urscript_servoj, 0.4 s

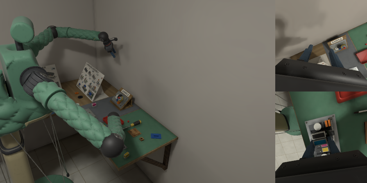R joints 48 69 -86 125 -117 59 -31, 501 -287 63, 0 24 -97, 100 -1 0, 42. L joints 100 51 -95 107 -110 74 20, 865 242 495, 52 0 -85, -55 -77 -33, 56. Torso joints 875. Base. Camera -128 -1397 1177, 54 68 -49, 80 -60 4
servoj([0.8371, 1.1977, -1.4963, 2.1865, -2.0361, 1.0270, -0.5361]) # right
rq_move(158) # right
servoj([1.7463, 0.8857, -1.6517, 1.8699, -1.9238, 1.2913, 0.3514]) # left
rq_move(126) # left
set_torso([0.875])
set_base([0.000, 0.000, 0.0000])

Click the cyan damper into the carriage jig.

servoj([0.8403, 1.1961, -1.4962, 2.1866, -2.0349, 1.0376, -0.5339]) # right
rq_move(132) # right
servoj([1.6965, 0.9058, -1.6412, 1.9190, -1.9372, 1.3177, 0.6091]) # left
set_base([0.000, 0.000, -0.0002])
